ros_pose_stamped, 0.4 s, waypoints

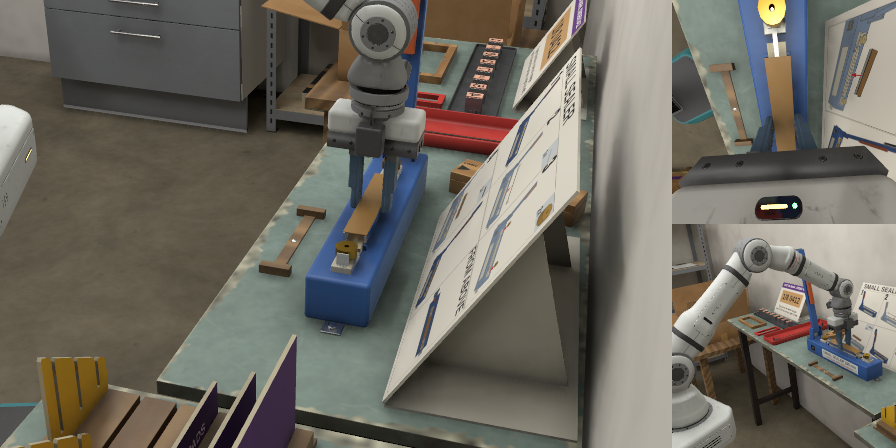R 662 -191 81, 0 0 -100, 94 -34 -1, 28. Base. Camera 506 -1198 592, 10 88 -47, 100 -9 4
pose: {position: {x: 0.6616, y: -0.1906, z: 0.0810}, orientation: {x: -0.820, y: -0.573, z: 0.001, w: 0.003}}
gripper: {position: 0.0280}
base: {forward: 0.0000, left: 0.0000, turn_left: 0.000}

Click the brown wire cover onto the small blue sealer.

pose: {position: {x: 0.6619, y: -0.1906, z: 0.0668}, orientation: {x: -0.820, y: -0.573, z: 0.000, w: 0.003}}
gripper: {position: 0.0000}
base: {forward: -0.0001, left: 0.0000, turn_left: 0.000}
